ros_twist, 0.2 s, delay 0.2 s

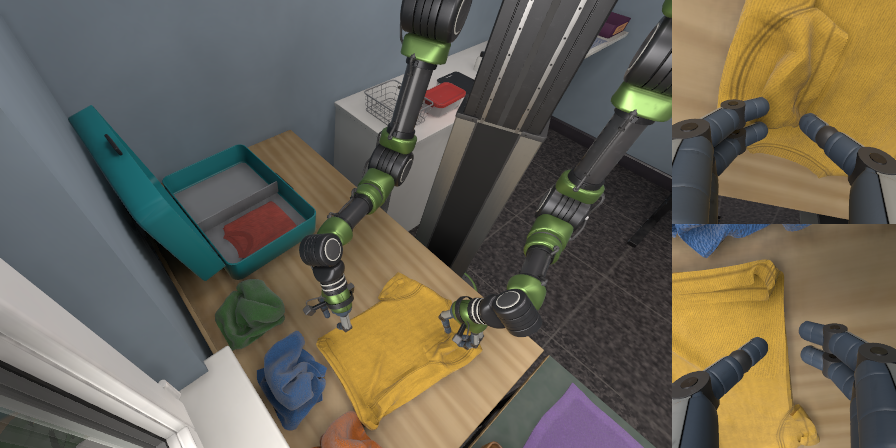R 547 -198 83, 0 0 -100, -49 -87 0, 26, tips 0 -22 146, 12 21 147, -12 21 147. L 425 100 54, 1 2 -100, -24 -97 -2, 25, tips 0 22 146, 12 -21 146, -12 -21 147. Base. Camera 909 -42 942, -58 -27 -77, -46 89 3

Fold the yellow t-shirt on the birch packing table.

right_twist: {linear: {x: 0.000, y: 0.000, z: 0.000}, angular: {x: 0.00, y: 0.00, z: 0.00}}
right_gripper: {position: 0.026}
right_thumb: {thumb_x: 0.000, thumb_y: 0.000, thumb_z: 0.000}
right_index: {index_x: 0.000, index_y: 0.000, index_z: 0.000}
right_middle: {middle_x: 0.000, middle_y: 0.000, middle_z: 0.000}
left_twist: {linear: {x: -0.005, y: 0.006, z: -0.053}, angular: {x: 0.00, y: 0.00, z: 0.00}}
left_gripper: {position: 0.025}
left_thumb: {thumb_x: 0.000, thumb_y: 0.000, thumb_z: 0.000}
left_index: {index_x: 0.000, index_y: 0.000, index_z: 0.000}
left_middle: {middle_x: 0.000, middle_y: 0.000, middle_z: 0.000}
cmd_vel: {linear: {x: 0.000, y: 0.000}, angular: {z: 0.00}}
